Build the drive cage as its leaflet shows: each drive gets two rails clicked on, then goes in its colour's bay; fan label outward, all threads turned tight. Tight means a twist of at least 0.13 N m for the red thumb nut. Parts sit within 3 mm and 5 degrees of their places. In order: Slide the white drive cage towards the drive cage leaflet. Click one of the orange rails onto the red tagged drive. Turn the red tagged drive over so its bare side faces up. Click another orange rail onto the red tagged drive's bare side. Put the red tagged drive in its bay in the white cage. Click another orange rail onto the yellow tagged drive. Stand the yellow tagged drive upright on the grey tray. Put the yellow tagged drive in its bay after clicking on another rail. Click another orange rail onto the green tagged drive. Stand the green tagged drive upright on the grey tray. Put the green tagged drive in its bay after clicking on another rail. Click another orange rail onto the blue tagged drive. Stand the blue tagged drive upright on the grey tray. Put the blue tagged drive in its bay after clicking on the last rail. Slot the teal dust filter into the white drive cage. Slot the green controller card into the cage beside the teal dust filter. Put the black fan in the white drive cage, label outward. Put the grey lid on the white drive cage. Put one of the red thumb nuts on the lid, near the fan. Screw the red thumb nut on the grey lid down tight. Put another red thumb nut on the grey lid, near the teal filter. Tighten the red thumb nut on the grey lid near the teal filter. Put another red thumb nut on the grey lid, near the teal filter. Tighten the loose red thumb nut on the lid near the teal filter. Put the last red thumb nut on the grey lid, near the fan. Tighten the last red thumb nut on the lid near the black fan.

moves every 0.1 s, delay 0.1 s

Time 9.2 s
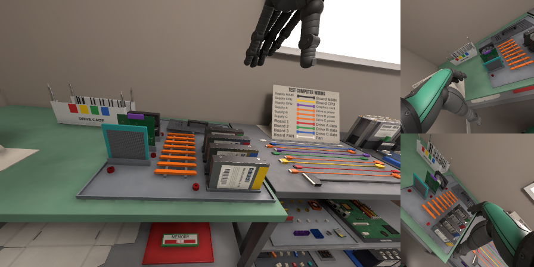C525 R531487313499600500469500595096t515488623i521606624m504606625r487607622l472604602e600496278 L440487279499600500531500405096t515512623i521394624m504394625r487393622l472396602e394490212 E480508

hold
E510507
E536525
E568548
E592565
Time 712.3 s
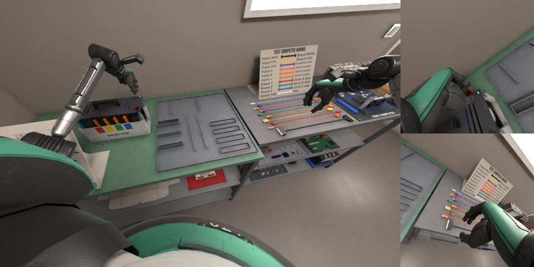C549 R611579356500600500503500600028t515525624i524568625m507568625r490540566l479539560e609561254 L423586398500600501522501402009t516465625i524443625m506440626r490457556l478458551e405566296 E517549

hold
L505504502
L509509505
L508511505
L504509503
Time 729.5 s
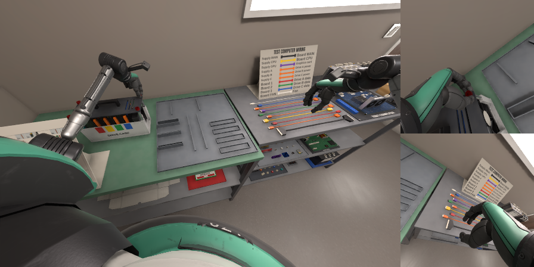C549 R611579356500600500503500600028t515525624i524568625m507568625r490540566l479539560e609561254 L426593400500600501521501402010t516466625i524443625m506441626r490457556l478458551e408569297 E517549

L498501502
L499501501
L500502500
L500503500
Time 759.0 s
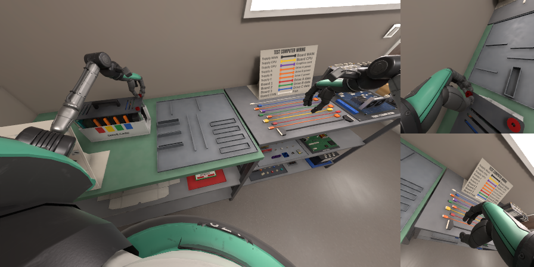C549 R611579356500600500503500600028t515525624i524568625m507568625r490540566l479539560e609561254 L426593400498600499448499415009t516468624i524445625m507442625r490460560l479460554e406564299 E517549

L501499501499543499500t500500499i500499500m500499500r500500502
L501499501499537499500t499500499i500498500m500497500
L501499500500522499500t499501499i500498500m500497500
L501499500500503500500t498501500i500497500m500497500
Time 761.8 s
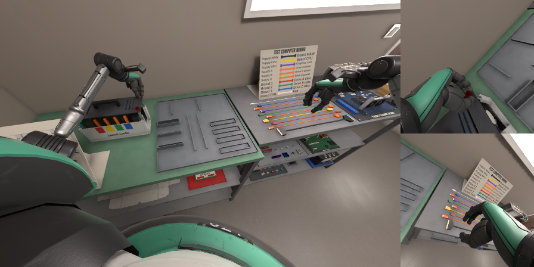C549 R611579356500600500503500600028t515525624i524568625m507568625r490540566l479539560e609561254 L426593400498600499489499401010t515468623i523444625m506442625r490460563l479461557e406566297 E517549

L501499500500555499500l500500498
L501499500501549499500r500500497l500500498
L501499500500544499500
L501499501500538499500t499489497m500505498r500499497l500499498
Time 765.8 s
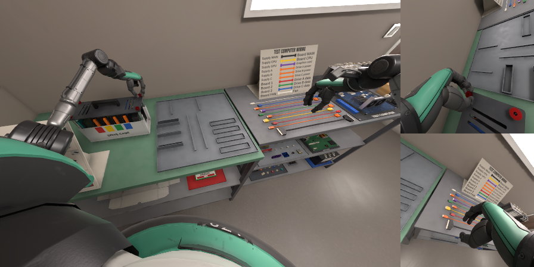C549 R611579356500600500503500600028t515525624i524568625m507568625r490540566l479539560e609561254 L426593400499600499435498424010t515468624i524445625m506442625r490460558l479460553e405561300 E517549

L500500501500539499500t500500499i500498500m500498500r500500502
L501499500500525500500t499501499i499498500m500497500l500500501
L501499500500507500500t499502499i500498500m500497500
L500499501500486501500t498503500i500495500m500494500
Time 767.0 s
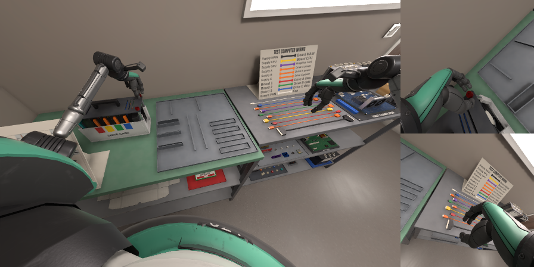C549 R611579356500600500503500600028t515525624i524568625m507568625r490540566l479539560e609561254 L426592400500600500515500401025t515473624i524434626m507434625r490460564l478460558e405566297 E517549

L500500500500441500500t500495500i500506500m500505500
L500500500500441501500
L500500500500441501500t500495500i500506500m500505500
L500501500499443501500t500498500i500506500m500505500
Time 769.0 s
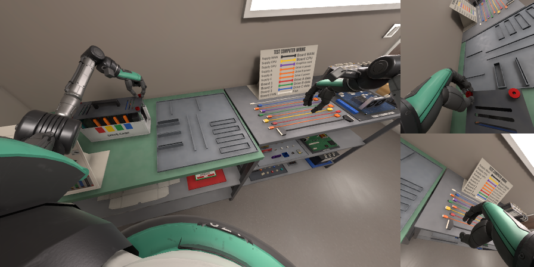C549 R611579356500600500503500600028t515525624i524568625m507568625r490540566l479539560e609561254 L427593400499600500419499441009t516468624i524446625m506443625r490460558l479460552e410557306 E517549

hold
hold
Lt497486496r500498499
L500500500500500500500
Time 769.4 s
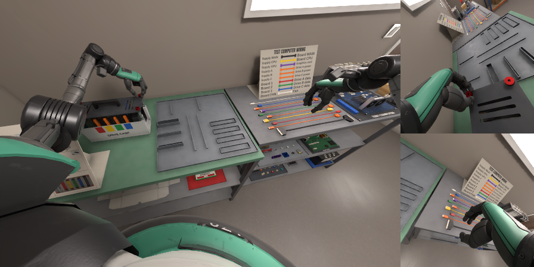C549 R611579356500600500503500600028t515525624i524568625m507568625r490540566l479539560e609561254 L427593400500600500408500462009t516468625i524445625m506443625r490459557l478459551e415551312 E517549

hold
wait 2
L501500501i499505498
L502500502499499500500t499494498i499502499m500502499
L502499502499498500500t500501500i500499500m500499500
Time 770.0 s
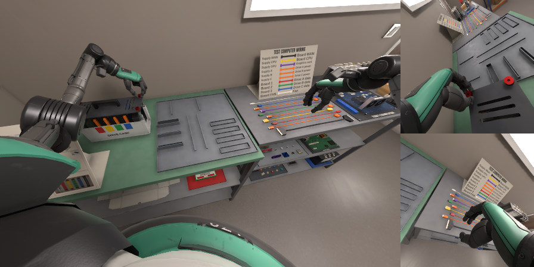C549 R611579356500600500503500600028t515525624i524568625m507568625r490540566l479539560e609561254 L427593400500600501408501462009t515468625i524446625m506442625r490457556l478459551e415552312 E517549

L502499502
L501499502500497501500t500501500i500498500m500498500
L500499501499483501500t499500500i500498500m500497500
L500499500500468500500t499501499i500496500m500496500
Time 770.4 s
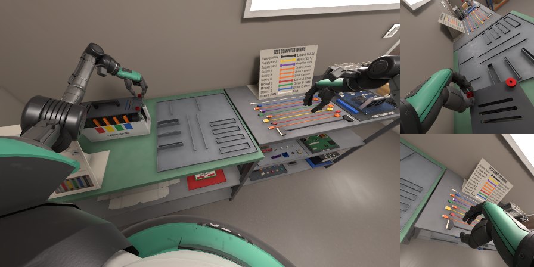C549 R611579356500600500503500600028t515525624i524568625m507568625r490540566l479539560e609561254 L427592400500600500409500459014t516472625i524444625m506441625r490457556l478459551e415552312 E517549

L500498499501459500500t499503499i500491500m500494500r500502503l500501503
L500498499500452500500i500491500m500495500r500502506
L501498499500447499500t500501499r500501504l501503504
L501499500501445500500t500499500r500501503l501501504
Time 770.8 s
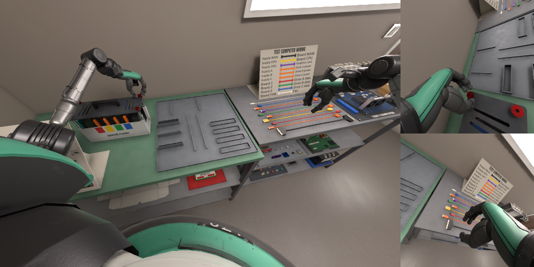C549 R611579356500600500503500600028t515525624i524568625m507568625r490540566l479539560e609561254 L426592400499600499447499415024t515475624i524436625m506435625r490459559l478459553e406562300 E517549

L500500501501444500500t500498500r500500502l501501504
L500500501501443500500
L500500500501442500500t500498500i500502500m500502500r500500504l500500503
L500500500500441500500t500496500i500504500m500504500
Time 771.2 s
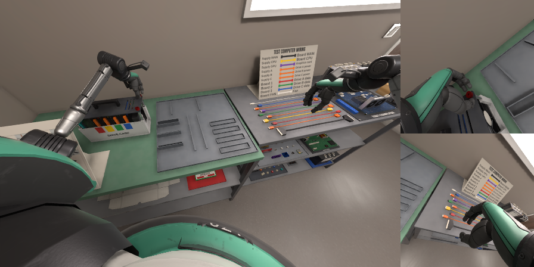C549 R611579356500600500503500600028t515525624i524568625m507568625r490540566l479539560e609561254 L426592400501600500528500404025t515473624i524434625m506434625r491459562l479461558e407566298 E517549

L500500500499440500500t500496500i500505500l500500501
L500501500499440501500t500496500i500505500m500504500
L501501500499445501500t500496500i500505500m500504500
L501500499499466501500t500501500i500505500m500504500
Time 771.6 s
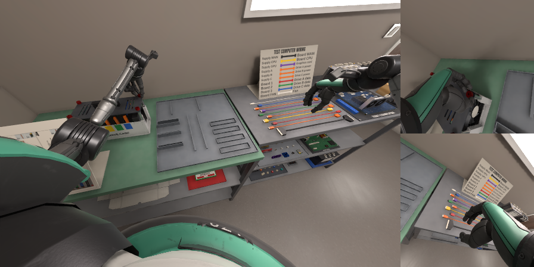C549 R611579356500600500503500600028t515525624i524568625m507568626r490540566l479539560e609561254 L426592400502600501587499451017t515470624i524438625m506438625r491460566l479461560e425565310 E517549

L501500499499493501500i500505500m500499500
L501500499499523501500i500505500
L501500499499546501500i499505500
L500499499499556500500t500499500i499501500m500501500e452515469
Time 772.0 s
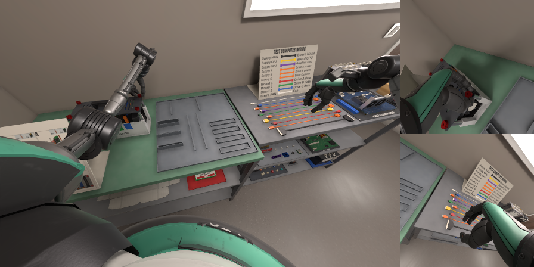C549 R611579356500600500503500600028t515525624i524568625m507568625r490540566l479539560e609561254 L426593400500600500597500474015t515470624i524444626m506438625r491460566l479461560e429563312 E517549

L501499499499558500500t501494499i499503498m500503499r499500499l500500499
L501499499499559500500t501488497i499505497m500506498r499500497l500500497
L501499499499559499500t501487496i498507497m500506497l501500497
L501498499500557499500t500489497r500500497
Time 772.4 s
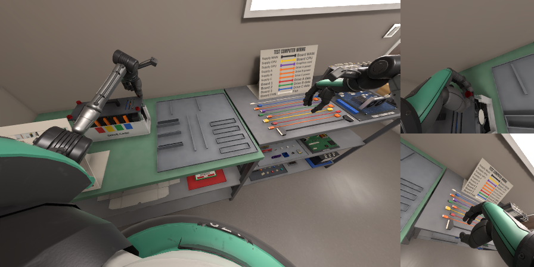C549 R611579356500600500503500600028t515525624i524568625m507568625r490540566l479539560e609561254 L426593400499600499554500416011t515468624i524444625m506440625r490460565l479461559e411567300 E517549

L500498500500556499500m500506498r500500497l501499497
L499498501499556499500
L499498501500555498500r500500497
L500498501500550498500t499489497i500504499r500499497l500500498
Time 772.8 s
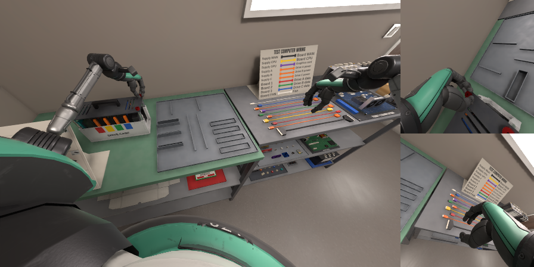C549 R611579356500600500503500600028t515525624i524568625m507568625r490540566l479539560e609561254 L427593400498600499461498408009t516467624i523446625m506441625r490460561l479460555e404563298 E517549

L500499502500544499500
L500499502500540499500t498488496m500504498r500499498l500500498
L501499502500526499500
L501499502500510499500
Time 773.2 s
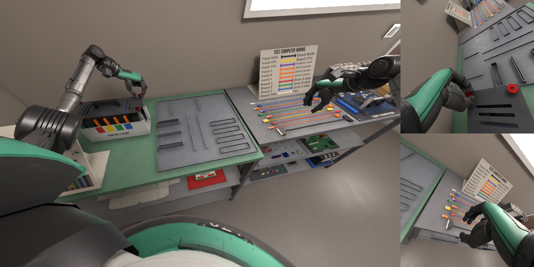C548 R611579356500600500503500600028t515525624i524568625m507568625r490540566l479539560e609561254 L427593400499600500411499454009t517468624i524446625m506442624r490459558l479460553e413554310 E517549

Lt496488496m500503499r500499498l500499499
hold
L500500501500500500500
hold
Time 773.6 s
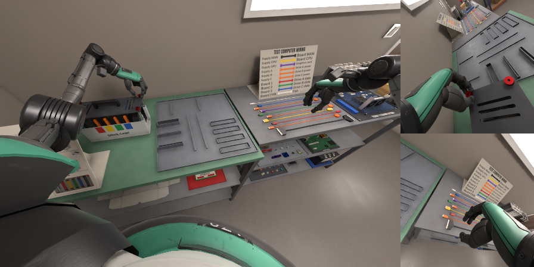C548 R611579356500600500503500600028t515525624i524568625m507568625r490540566l479539560e609561254 L427593400500600500408500462009t517468624i524446625m506442625r490458556l478459551e415551312 E517549

hold
hold
L501499502500499499500t497489497r500499500l500499500
L502499502499498499500t499495498i499502499m500501499
Lt500501500i500499500m500499500r500501500l500501500
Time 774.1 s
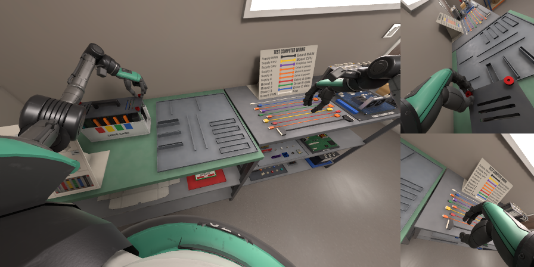C548 R611579356500600500503500600028t515525624i524568625m507568625r490540566l479539560e609561254 L426593400499600500408500462009t517468624i524446625m506442625r490458556l478459551e415551312 E517549

L502499502500497500500r500501500l500501500
L501498502500483500500t499501500i500498500m500498500
L501497501500468500500t499501500i500497500m500497500
L500497500501459499500t499502499i500496500m500496500
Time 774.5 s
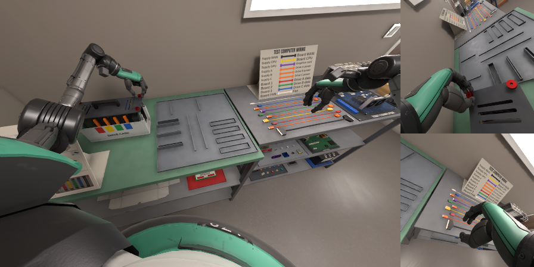C549 R611579356500600500503500600028t515525624i524568625m507568625r490540566l479539560e609561254 L427593400499600500413499451014t518471625i524444625m506441625r490458556l478459551e412554309 E517549

L501498500501453499500t498504499i500490500m500495500r500500503l500500503e483523472
L501499500501448500500t498504500m500496501r500501503l501501503e493522479
L501499500501445500500t499501501m500497501r500501507l501501506
L501499500501444500500t499498500
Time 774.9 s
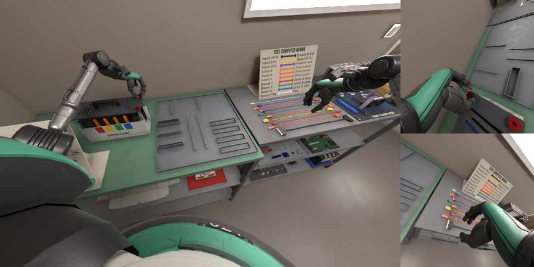C549 R611579356500600500503500600028t515525624i524568625m507568625r490540566l479539560e609561254 L426592400499600499465499406024t516475624i524436625m506435625r490459558l478460553e405564298 E517549

L500500501501443500500t500497500r500500503l501501504
L500500501500441500500t500496500i500502500m500503500r500500504l500500503
L500499500500440500500t500495500i500505500m500505500l500500502
L500499500500441501500m500505500l500500501
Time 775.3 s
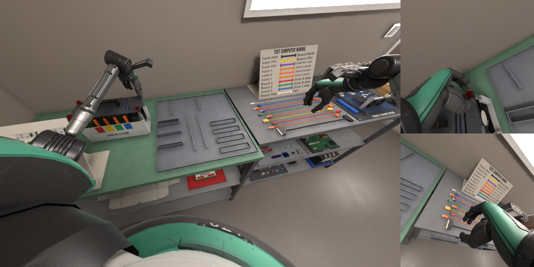C549 R611579356500600500503500600028t515525624i524568625m507568625r490540566l479539560e609561254 L426592400501600500548500412024t515472624i524434625m506434626r490460564l479461558e412568300 E517549

L500501500499441501500t500496500i499505500m500506500
L501501500499445501500t500501500i499505500m500506500
L502500499499466501500i500505500m500506500
L502500499499492501500i500505500m500500499
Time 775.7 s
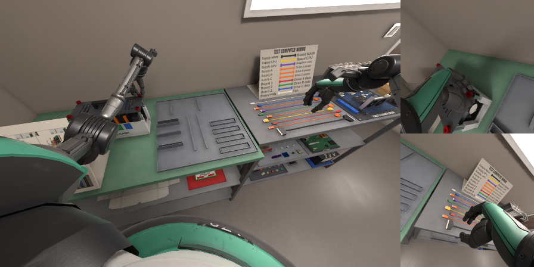C549 R611579356500600500503500600028t515525624i524568625m507568626r490540566l479539560e609561254 L426592400501600501595499470015t515469624i524439625m506440626r490460566l479461560e431563313 E517549

L501500499499522500500i500505500
L501500499499546500500i500505500
L502499499499557500500t500499500i500502499m500502499e453516469
L502499499499559500500t500494499i499503498m500504499r500500499l500500499
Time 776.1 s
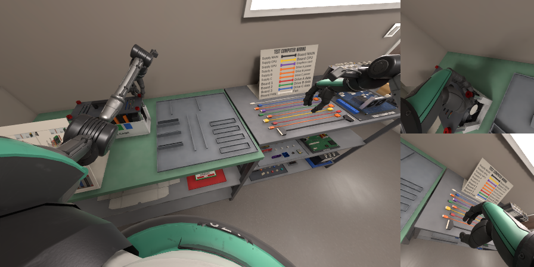C549 R611579356500600500503500600028t515525624i524568625m507568625r490540566l479539560e609561254 L426593400500600500590500456013t515471624i524444626m506440625r490460566l479461560e426567309 E517549

L502499499499559500500t501489497i498505497m500506498r500500497l501500497
L502498499499559500500t501487496i498507497m500507497
L502498499499558499500t500489497r500500497
L502498500500557499500m499507497r500500497l501500498
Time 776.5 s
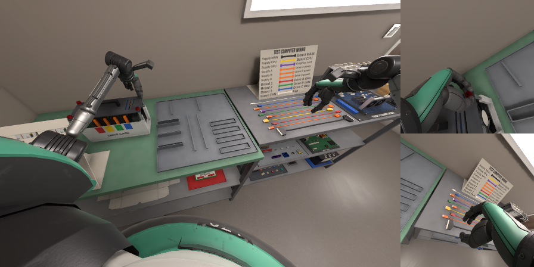C549 R611579356500600500503500600028t515525624i524568625m507568625r490540566l479539560e609561254 L426593400499600499523499403010t516468624i524445625m507441625r490460564l479461557e409568298 E517549

L501498500500556498500l500500498
L500498500499555498500i499505499r500500497l500500498
L500498501500550499500r500500497l500500498
L501499501500545499500
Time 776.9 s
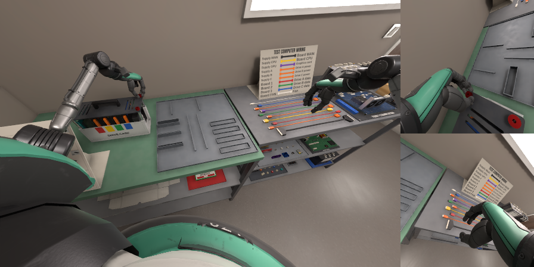C549 R611579356500600500503500600028t515525624i524568625m507568626r490540566l479539560e609561254 L427593400499600499443498418010t516468624i524446625m506442625r491460561l479461555e406562301 E517549

L501499501500540499500i499505498m500504498r499499497l500499498
L501499501500526499500
Lt497488496l500499498
hold
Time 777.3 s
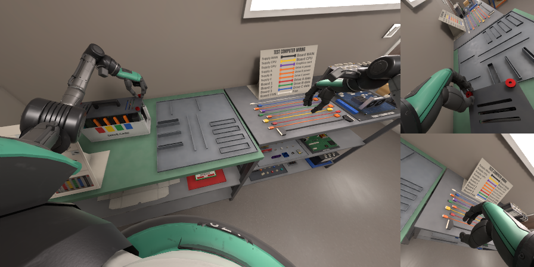C548 R611579356500600500503500600028t515525624i524568625m507568625r490540566l479539560e609561254 L427593400499600500409500458010t517469624i524446625m506443625r490459558l479460553e415552312 E517549

Lr500499499l500499499
L500500500
hold
Lt497489497r500498499l500499500
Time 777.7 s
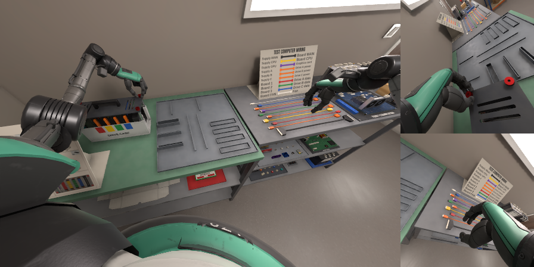C548 R611579356500600500503500600028t515525624i524568625m507568625r490540566l479539560e609561254 L427593400500600500408500462010t516468624i524446625m506442625r490458557l478459551e415552312 E517549

hold
Lt497490497i499504498
L501499502t499495499i499502499m500502499r500501500
L501499502499498500500t501500500i500499500m500499500l500501500
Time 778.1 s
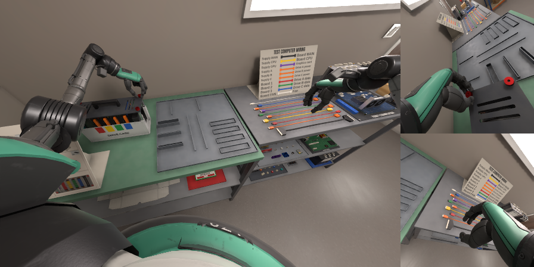C549 R611579356500600500503500600028t515525624i524568625m507568625r490540566l479539560e609561254 L427593400500600500408500461010t516468624i524446625m506442625r490457556l478458551e415552312 E517549

L502499502t500501500i500499500
L501499502500500499500t500501500i500498500m500498500
L501499501500489499500t499502499i500498500m500497500
L501498500500472500500t499503499i500496500m500496500
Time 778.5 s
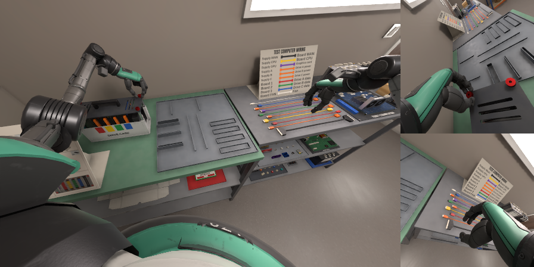C549 R611579356500600500503500600028t515525624i524568625m507568625r490540566l479539560e609561254 L427593400500600500408500460014t517471625i524444625m506441625r490458556l478459551e415551312 E517549

L500497500501462500500t498504499i500490500m500494500r500501502l500500503
L500497499501454500500t499504500r500501506l501501503
L500498499501448500500t499501500i500494500r500501505l501502506
L501499500501446499500t500498500
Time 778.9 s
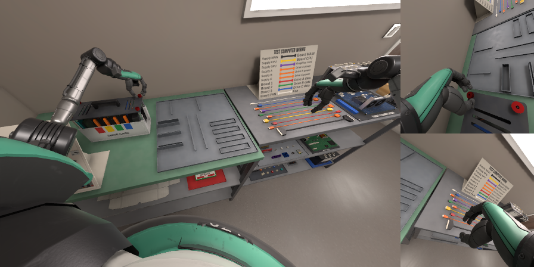C549 R611579356500600500503500600028t515525624i524568625m507568625r490540566l479539560e609561254 L426592400499600499442499418025t515475624i524436625m506435625r490459558l478459553e406561301 E517549

L501499501501445499500r500500502l500500503
L501500500500443500500r500500502l500500502
L500500500500442500500t500500501r500500504l501500502
L500499501501441500500t500497500i500504500m500504500
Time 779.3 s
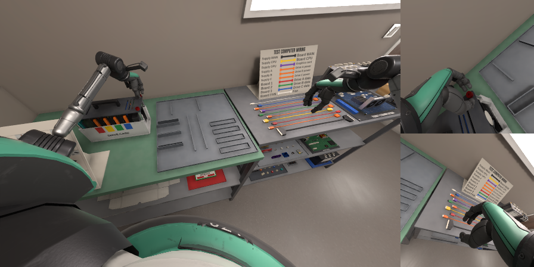C549 R611579356500600500503500600028t515525624i524568625m507568626r490540566l479539560e609561254 L426592400500600499521499402025t515474624i524434625m506434625r490459563l478461558e406566297 E517549

L500500501500440501500t500497500
L500501500499440501500t500495500i500504500m500504500
L501501500499442500500i500505500m500504500
L502500499499459501500t499497500m500504500
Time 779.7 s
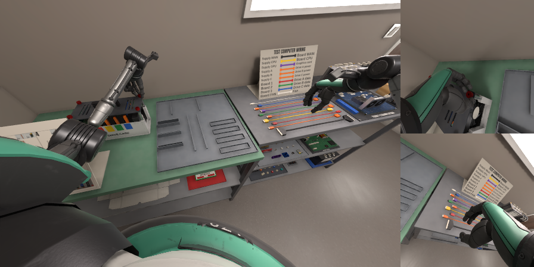C549 R611579356500600500503500600028t515525624i524568625m507568625r490540566l479539560e609561254 L426593400501600500589499455018t516471624i524438625m506438625r490459566l479461559e424566309 E517549

Lt500501500i500505500m500504500
L501499499499514501500i500505500m500499500
L501499499499541500500i500505500
L500500499499554500500t500501500i499505500m500500499e453519469
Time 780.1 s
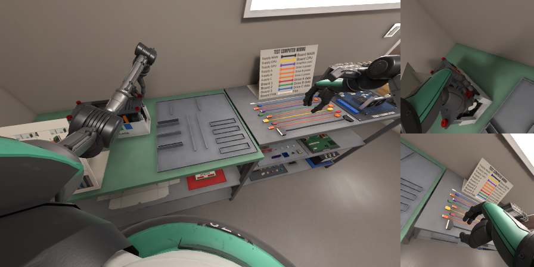C549 R611579356500600500503500600028t515525624i524568625m507568625r490540566l479539560e609561254 L426593400500600500599500486014t515469624i524442625m506439626r490459566l479461559e431562313 E517549

L501499499499558500500t500496499i499502499m500504499
L502499499499559499500t501491498i498503498m500506498r500500498l500500498
L502499499499559499500t501487497i498506497m500507498r500500497l500500497
L501498499500558499500
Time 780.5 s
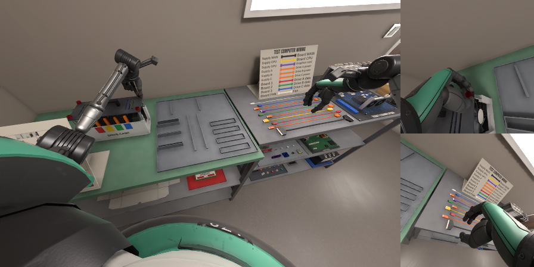C549 R611579356500600500503500600028t515525624i524568625m507568625r490540566l479539560e609561254 L426593400499600499550499413011t515468624i524444626m506440625r490459565l479461559e412568301 E517549

L501498500500557499500r500500497l501499497
L501499500500556499500m500507497r500500497
L500499500500556498500t499490497l501499498
L500499501499552498500m500505498r500500497l500500498
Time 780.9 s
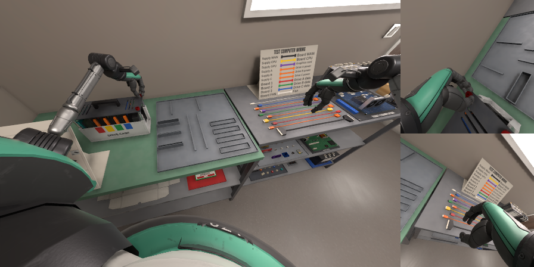C549 R611579356500600500503500600028t515525624i524568625m507568625r490540566l479539560e609561254 L427593400498600499467499406009t517467624i523445625m506441625r490459561l479460555e404563298 E517549

L500499501499546499500
L500500501500541499500t496489496r500499497l500500498
L501499501500530499500
L501499501500514499500t493489496m500502499l500499498
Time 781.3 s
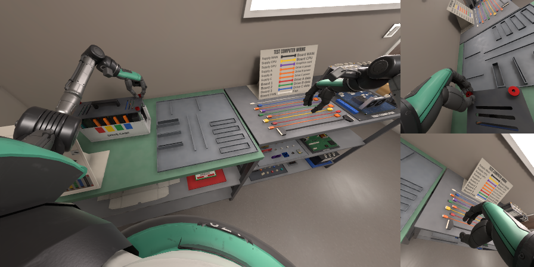C549 R611579356500600500503500600028t515525624i524568625m507568626r490540566l479539560e609561254 L427593400499600500417499444009t520468624i523445625m506443624r490459559l479460553e412554309 E517549

Lt492489496i499505498r499499499
hold
L500500500500500500500
Li499505498r500499499l500499500
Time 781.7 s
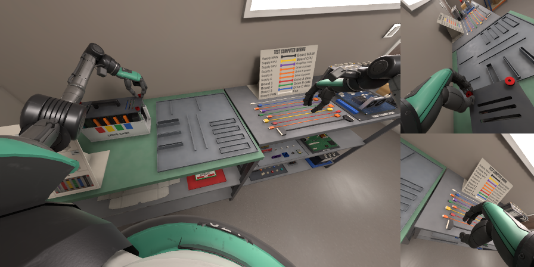C549 R611579356500600500503500600028t515525624i524568625m507568625r490540566l479539560e609561254 L427593400500600500408500462009t519468624i523445625m506443624r490458557l479459551e415551312 E517549

hold
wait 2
L501499501t496494498i500503499m500501499
L502499501499501500500t500499500i500501500m500501500
L502499501499500500500t500501500i500499500m500499500
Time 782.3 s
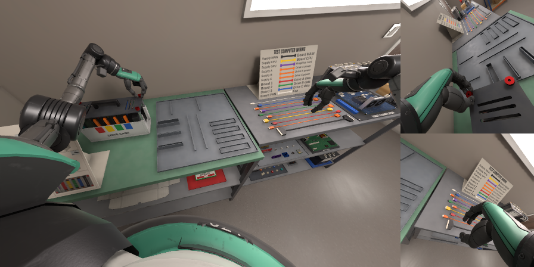C549 R611579356500600500503500600028t515525624i524568625m507568625r490540566l479539560e609561254 L427593400500600501408500462010t518468624i523444625m506443624r490457556l478458551e415551312 E517549

Lt500501500i500498500m500498500
Lt499501500i500497500m500497500
Lt499502500i500497500m500497500
Lt498504500i500491500m500493501r500501502l500501501
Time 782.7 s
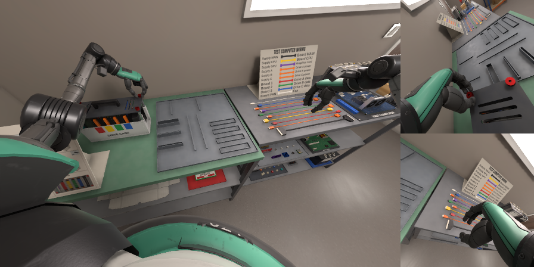C549 R611579356500600500503500600028t515525624i524568625m507568625r490540566l479539560e609561254 L427593400500600500407500462015t519471624i524443625m506441624r490457556l478458551e415551312 E517549

Lt497505500r500501504l501502505
Lt497504500m500495501l500501503
Lt498500500r500501506l501502505
L499500499t499497500i500499500l500501504
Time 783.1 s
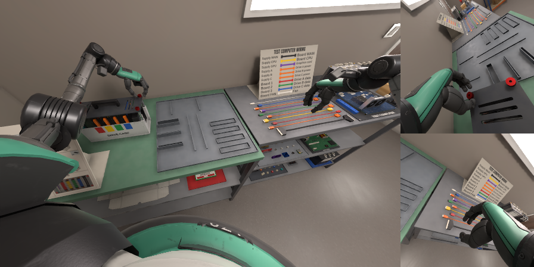C549 R611579356500600500503500600028t515525624i524568625m507568625r490540566l479539560e609561254 L427592400500600500408500462027t516476624i524434625m506435625r490458560l478460554e415551312 E517549

Lm500499500r500501505
L499500499r500501503
Lr500500502l501500502
Lr500500501
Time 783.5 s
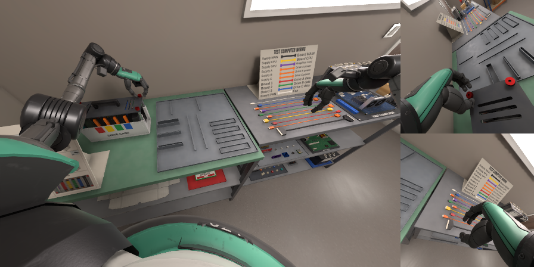C549 R611579356500600500503500600028t515525624i524568625m507568626r490540566l479539560e609561254 L427593400500600500408500462025t515474624i524434625m506433625r490459565l478461558e415551312 E517549

hold
L499499500500490500500i500499500
L499499501500473500500
L498498500501461500500
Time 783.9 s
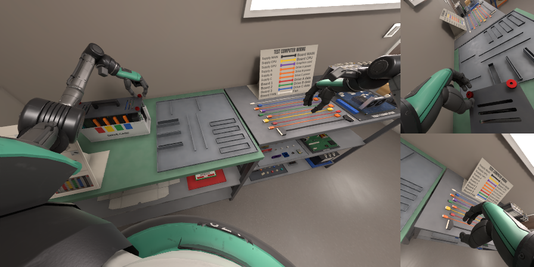C549 R611579356500600500503500600028t515525624i524568625m507568625r490540566l479539560e609561254 L426593400499600499413499451025t515473624i524433625m506433625r490460566l479461560e413552311 E517549

L499498499501455500500
L500498499501450499500i500501500
L502500500501447499500
L501501501501447499500
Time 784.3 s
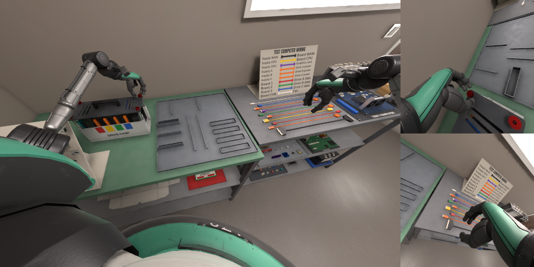C549 R611579356500600500503500600028t515525624i524568625m507568625r490540566l479539560e609561254 L426592400499600499456499410026t515473624i524433625m506433625r490460566l479461560e404562298 E517549

L501501501501464500500
L501500500501485500500
L500500500
hold
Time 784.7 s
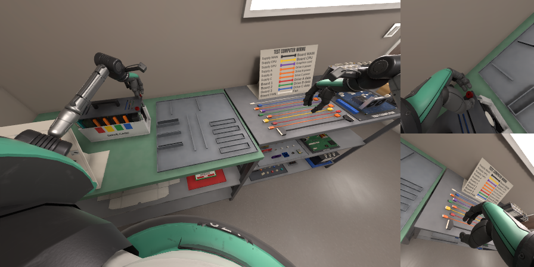C549 R611579356500600500503500600028t515525624i524568625m507568626r490540566l479539560e609561254 L426593400500600501508501400025t515473624i524434625m506433625r490460566l479461560e403564296 E517549

hold
hold
hold
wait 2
L500501500499500500500
